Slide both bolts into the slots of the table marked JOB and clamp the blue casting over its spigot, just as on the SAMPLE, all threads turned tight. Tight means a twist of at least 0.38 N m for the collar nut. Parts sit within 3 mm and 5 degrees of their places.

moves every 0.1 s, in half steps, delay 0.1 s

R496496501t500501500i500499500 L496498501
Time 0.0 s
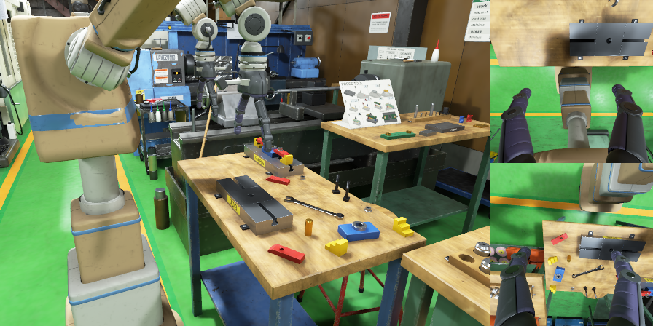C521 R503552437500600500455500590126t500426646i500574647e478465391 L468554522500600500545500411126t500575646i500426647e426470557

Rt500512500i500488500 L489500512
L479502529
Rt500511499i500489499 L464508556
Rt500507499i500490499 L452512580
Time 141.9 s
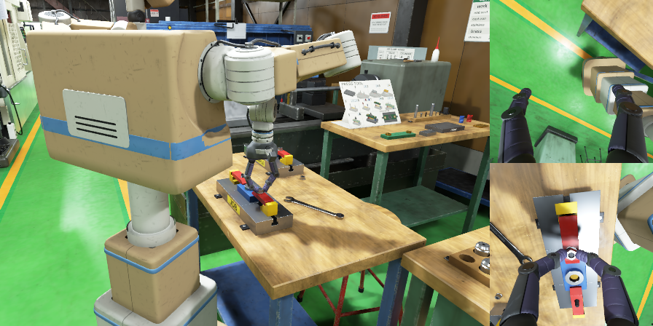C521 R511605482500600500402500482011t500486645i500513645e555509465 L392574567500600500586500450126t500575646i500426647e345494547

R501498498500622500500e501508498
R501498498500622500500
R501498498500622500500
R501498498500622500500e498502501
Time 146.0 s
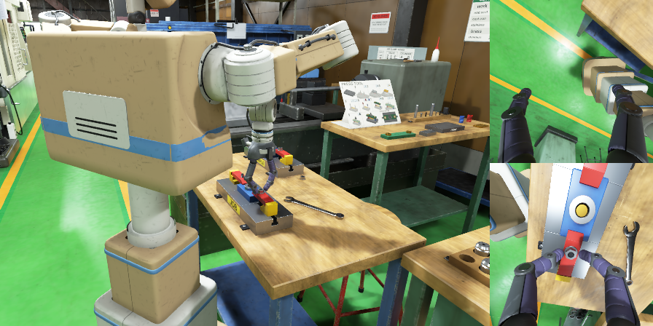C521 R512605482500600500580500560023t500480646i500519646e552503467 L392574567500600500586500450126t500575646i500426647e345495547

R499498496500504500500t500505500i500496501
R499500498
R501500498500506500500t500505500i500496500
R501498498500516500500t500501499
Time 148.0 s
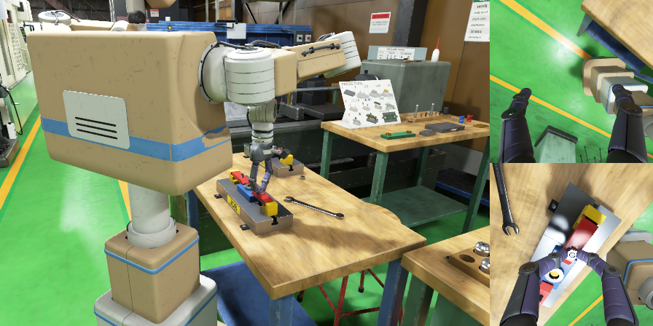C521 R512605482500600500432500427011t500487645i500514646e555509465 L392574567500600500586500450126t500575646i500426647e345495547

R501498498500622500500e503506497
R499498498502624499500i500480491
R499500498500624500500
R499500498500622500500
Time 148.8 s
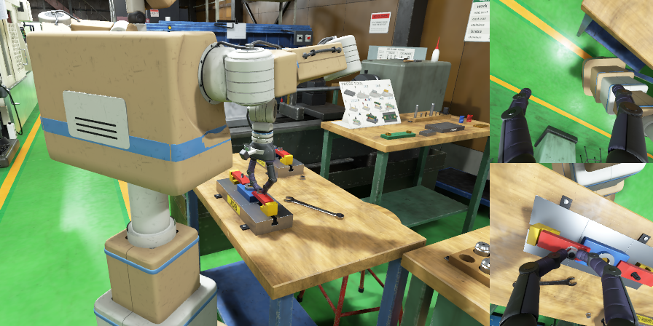C521 R512605482500600500437500578012t500486646i500514646e555511465 L392574567500600500586500450126t500575646i500426647e345495547

R501498498500576500500
hold
hold
Rt500514494i500481492
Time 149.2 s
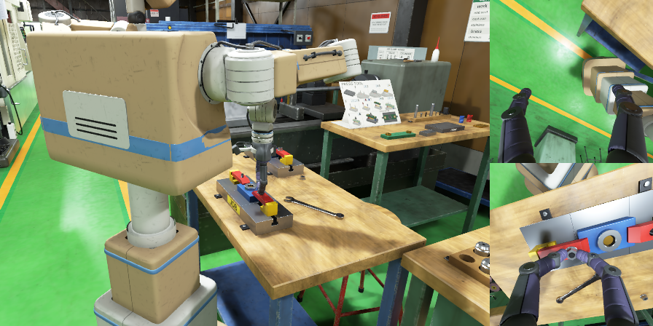C521 R511605482500600500488500599012t500486646i500514646e556512465 L392574567500600500586500450126t500575646i500426647e345495547

Rt500510496i500485495
Rt500504499i500495499
R501496498500496500500t500499500i500501500
R501494498500494500500t500497500i500503500
R501494498500484500500t500496499i500504499
R501494496502446499500
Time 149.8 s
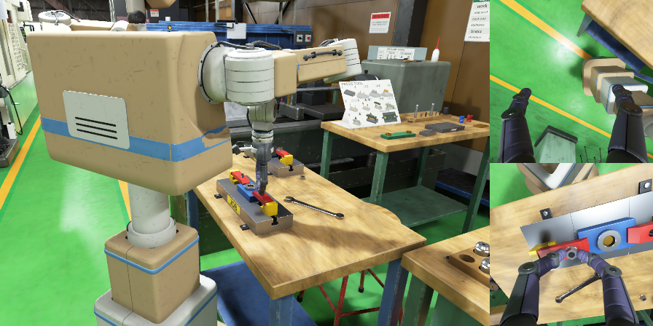C521 R512605482500600500486500599016t500484646i500516647e556512464 L392574567500600500586500450126t500575646i500426647e345495547

R501496496502406499500t500497500i500502500e498490501
R499498496500382500500
R499498498498378501500i500501501
R501498498500378500500e500492500
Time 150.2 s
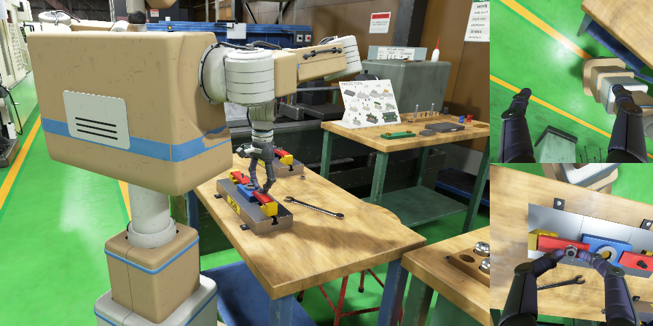C521 R511604482500600500435500576022t500480646i500519646e555511465 L392574567500600500586500450126t500575646i500426647e345495546

R501498498500376500500
R499498496500378500500
R501498496500378500500
R501498498500378500500e500492500
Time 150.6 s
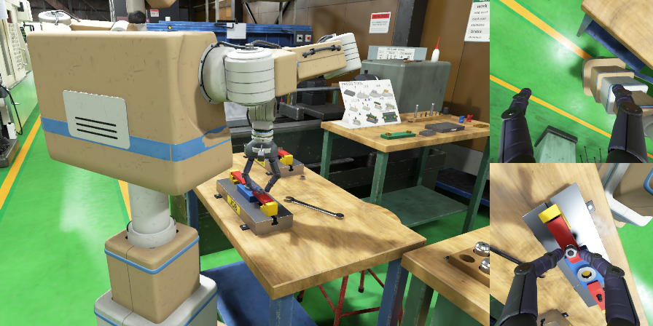C521 R511604482500600500400500501023t500480646i500520647e555509465 L392574567500600500586500450126t500575646i500426647e345495546

R501498498500378500500
R499498496500378500500
R499498496500378500500e499492502
R501498498500378500500
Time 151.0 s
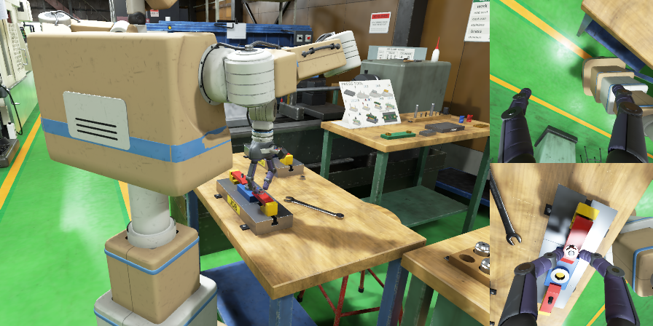C521 R512604482500600500435500424023t500480646i500520647e554508465 L392574567500600500586500450126t500575646i500426647e345495546

R501498498500378500500
R501498498501378502500e499492498
R499498498501376502500
R501498496500378500500
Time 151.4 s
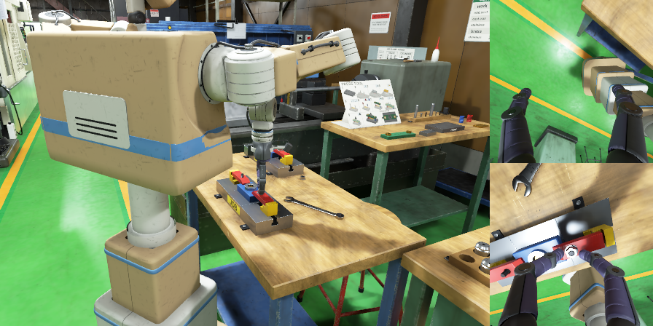C521 R512604482500600500515500401023t500480646i500520647e554507466 L392574567500600500586500450126t500575646i500426647e345495547

R501498496502376499500
R501498498502378499500e498490501
R499498498500378500500
R499498496500378500500
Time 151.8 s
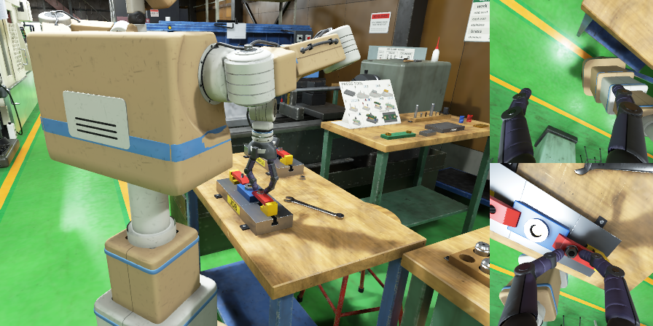C521 R512604482500600500585500448023t500480646i500520647e553505466 L392574567500600500586500450126t500575646i500426647e345495546

R501498496500380500500
R501500498500378500500e497492503
R501502498500386500500
R499500498500424500500
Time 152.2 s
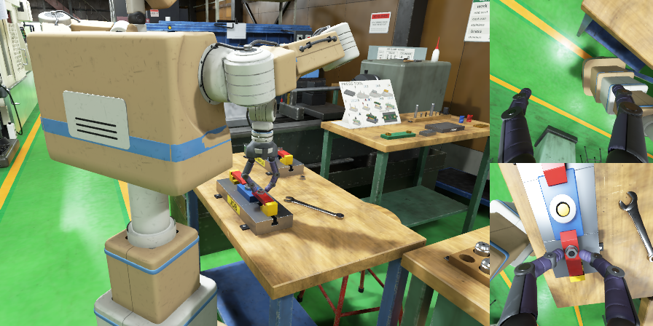C521 R512604482500600500595500530023t500480646i500520647e553504466 L392574567500600500586500450126t500575646i500426647e345495547

hold
hold
R501498498
Rt500505500i500495500
R501500498500502500500
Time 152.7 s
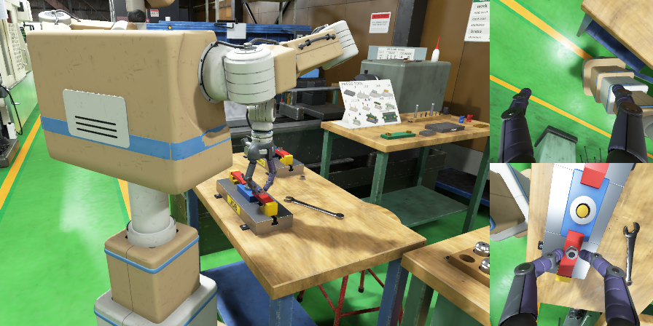C521 R511605482500600500580500560023t500480646i500520647e552503467 L392574567500600500586500450126t500575646i500426647e345494547

R501500498500504500500t500505500i500494500
R501500498500506500500t500502499i500497499
R501498498501516502500t500507497i500488495
R499498496501556502500t500514494i500480490
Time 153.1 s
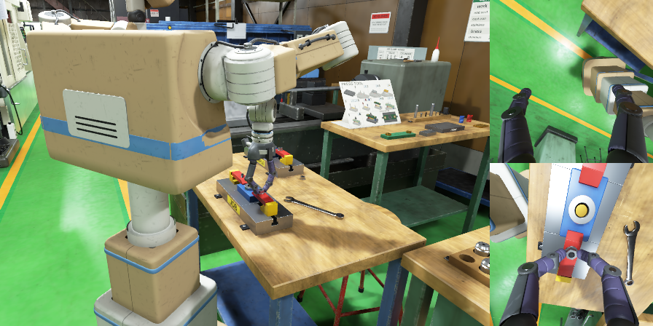C521 R512605482500600500582500558015t500484646i500516647e552504467 L392574567500600500586500450126t500575646i500426647e345494547

R499498496500596500500t500516493i500476489
R501498498499620498500t500517493i500477489e502504499
R501498498500624500500i500477489
R499498496500626500500
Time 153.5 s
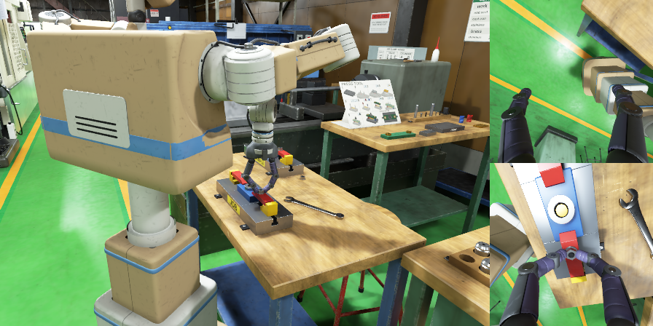C521 R512605482500600500600500505012t500486645i500514646e553505466 L392574567500600500586500450126t500575646i500426647e345495547

R499498496500624500500e504506499
R501498498500628500500
R501498498502628499500
R499498498500628500500
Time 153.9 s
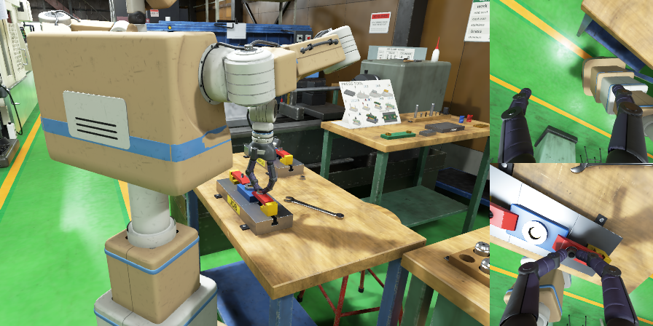C521 R512605482500600500568500426011t500486646i500514646e554506466 L392574567500600500586500450126t500575646i500426647e345495546

R499498498500624500500e502506499
R499498498500624500500
R499498498500624500500
R499498498500626500500e500506500
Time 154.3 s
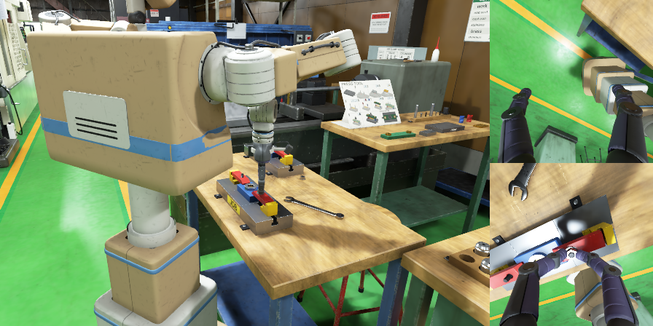C521 R512605482500600500486500401011t500486646i500514646e554508465 L392574567500600500586500450126t500575646i500426647e345495546

R499498498500626500500
R499498498502628499500
R499498498500624500500
R498498501500624500500e502506499
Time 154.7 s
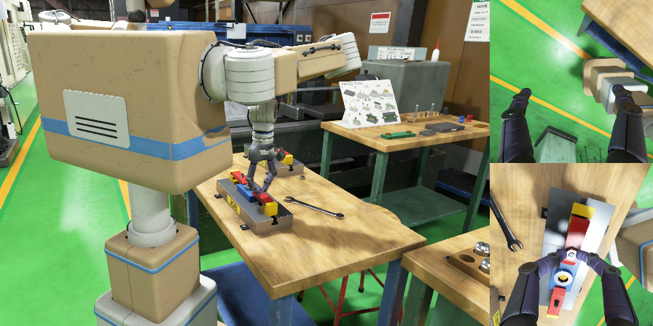C521 R512605481500600500414500449012t500486646i500514646e555509465 L392574567500600500586500450126t500575646i500426647e345494547

R500498500500628500500
R500498500500626500500
R500498500500620500500e500504500
R500498500500576500500
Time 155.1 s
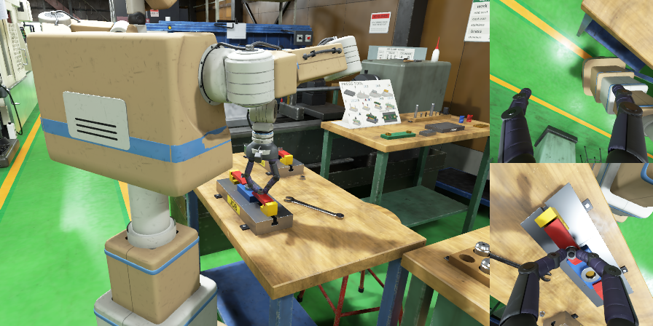C521 R512605481500600500406500533013t500485646i500514646e555511465 L392574567500600500586500450126t500575646i500426647e345495546

R499498496500532500500
R496498493500506500500t500517492i500479491
hold
hold
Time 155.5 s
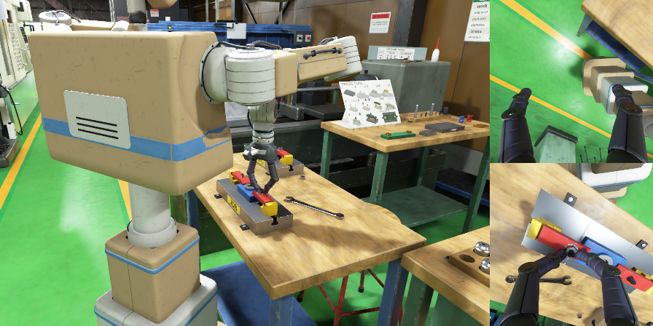C521 R512605482500600500422500563011t500485646i500513645e555511465 L393574567500600500586500450126t500575646i500426647e345495546

Rt500512495i500485494
R496496493t500504498i500495498
R496494493501496502500t500499500i500501500
R498494492501486502500t500497500i500503500
R498496492498458501500t500497500i500503500
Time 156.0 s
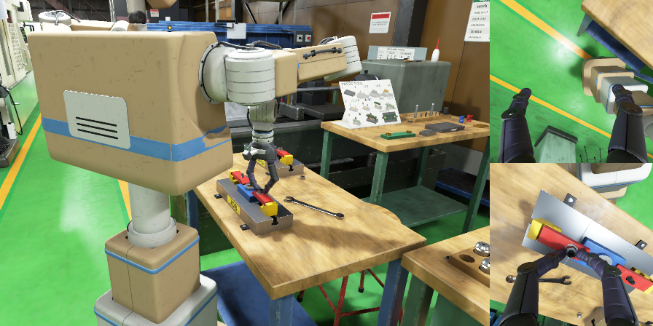C521 R512605482500600501422500562016t500483646i500515646e555511465 L392574567500600500586500450126t500575646i500426647e345495546

R498496494498430501500
R501498498500412500500
R502498499502412499500t500499500i500501500
R501498498500444500500i500502500
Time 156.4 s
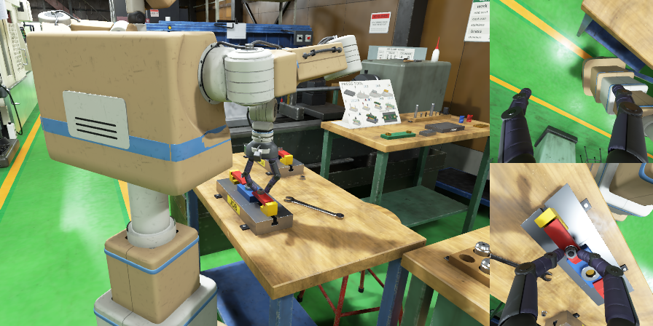C521 R512604481500600500401500517020t500480646i500517646e555510464 L392574567500600500586500450126t500575646i500426647e345495546

R501498496500478500500
Ri500502500
hold
R499498498t500505500i500496501
hold
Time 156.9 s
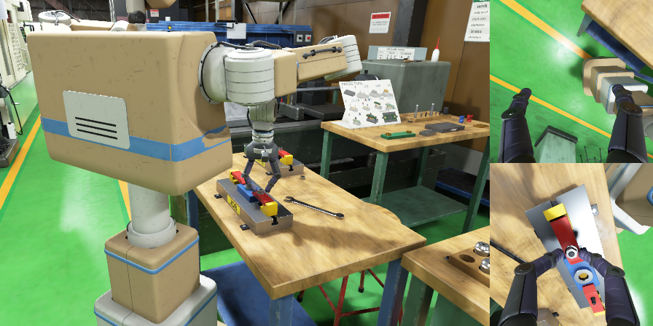C521 R512604481500600500400500500023t500480646i500519646e555510464 L392574567500600500586500450126t500575646i500426647e345495546

Rt500505500
Rt500505500i500494500
Rt500501500i500494500
Rt500506497i500490496
Rt500517492i500476487
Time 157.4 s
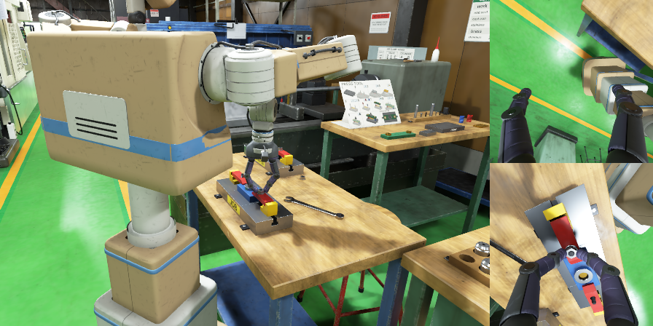C521 R512604482500600500400500500013t500484647i500514648e555510465 L392574567500600500586500450126t500575646i500426647e345495546

Rt500527485i500464476
Rt500528484i500461474
Rt500528484i500462475
Rt500521488i500467479
Rt500522488i500466478
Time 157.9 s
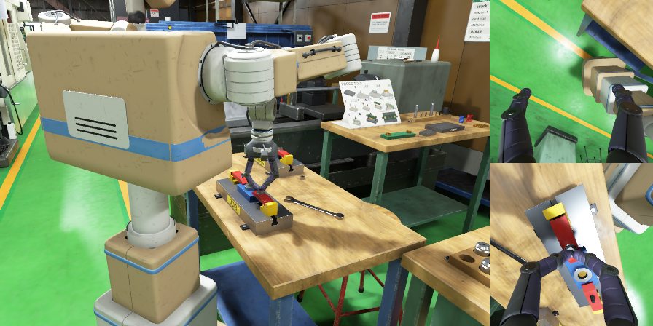C521 R511604482500600500400500500002t500491643i500509644e555510465 L392574567500600500586500450126t500575646i500426647e345495547

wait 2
R501510496
R501518496
R501522496e497514505
R501526496e497516505
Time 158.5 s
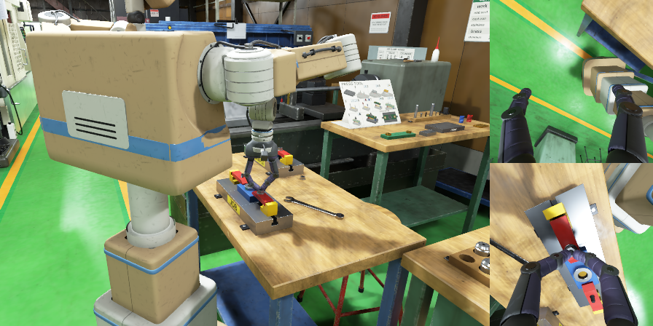C521 R511604482500600500400500500002t500491643i500510644e555510465 L392574567500600500586500450126t500575646i500426647e345495547

R501526496498502501500e499520504
R501526496498506501500e501522504
R501526496500514500500e498520507
R501526496501522502500
